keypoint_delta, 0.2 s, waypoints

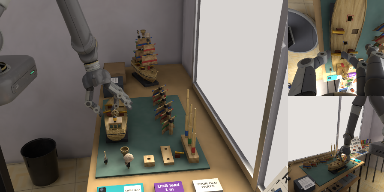R -173 546 1021, 22 97 -11, 97 -21 10, 28, tips 0 -27 176, 30 97 176, 0 25 177, -30 95 176. Base. Camera 668, -1 43 90, 100 3 0

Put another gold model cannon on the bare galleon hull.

R500502500515497502486503499t500510497i500500500m500483494r500500500
